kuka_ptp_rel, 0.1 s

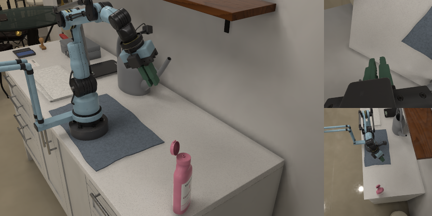R joints -3 -10 73 21 77 56, 340 94 335, 20 37 -91, -78 -50 -37, 10. Camera 1110 -428 779, -70 51 -50, 59 81 0

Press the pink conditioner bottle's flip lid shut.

PTP_REL {A1 1.65, A2 1.18, A3 3.19, A4 0.19, A5 -2.92, A6 -1.32}
GRIP(0.4)
